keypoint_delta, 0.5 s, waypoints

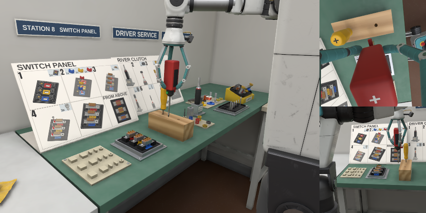R 47 164 797, -1 100 0, 10 1 -100, 42, tips 0 -29 199, 24 12 199, -23 13 199. Camera 377, 1 30 95, 100 -4 0

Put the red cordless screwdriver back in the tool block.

R542505519506501487498501516t500524494i475481489m527483489
